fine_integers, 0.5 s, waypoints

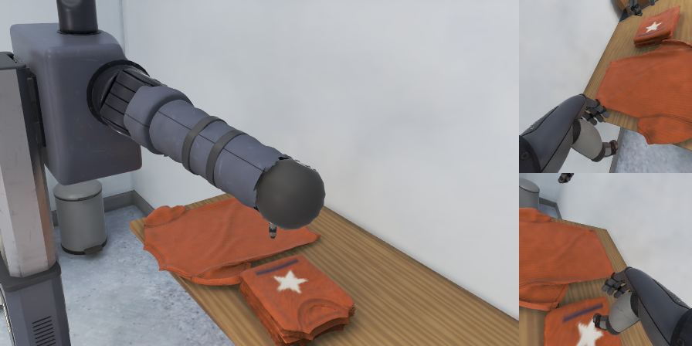R 396 -237 181, 0 0 -100, 76 65 0, 44, tips 15 17 124, 21 76 126, 4 76 125, -12 77 122, -28 79 109. L 394 267 183, 0 0 -100, -71 70 0, 44, tips 15 -17 124, 21 -76 125, 4 -76 125, -13 -77 122, -28 -79 109. Base. Camera -233 -948 769, 57 70 -43, 80 -60 6
39644,-23673,18080,-13127,-28525,-61,4402,1509,1720,12416,2064,7611,12551,430,7632,12541,-1239,7670,12150,-2800,7867,10887,39394,26733,18251,12085,-28957,43,4411,1524,-1729,12426,2111,-7637,12504,378,-7642,12537,-1282,-7665,12172,-2766,-7875,10887,0,0,0

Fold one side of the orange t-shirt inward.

38796,-18870,19351,-11441,-29280,-102,3681,1510,2224,12366,2064,7253,12501,430,7382,12491,-1239,7370,12150,-2800,7566,10887,42568,26186,19407,11116,-29385,72,3368,1527,-2436,12378,2110,-7237,12504,378,-7142,12537,-1282,-7165,12172,-2766,-7375,10887,-27,0,-1
